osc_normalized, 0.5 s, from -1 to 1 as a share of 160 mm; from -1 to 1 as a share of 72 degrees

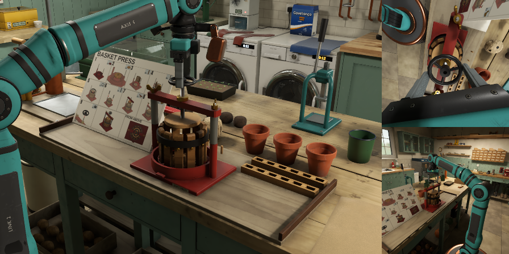R 580 75 304, 0 0 -100, 67 75 0, 81. Camera 15 -969 660, 45 80 -39, 87 -49 0

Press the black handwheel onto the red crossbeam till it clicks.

[0.001, 0.003, -0.065, 0.000, 0.000, 0.000, -0.29]
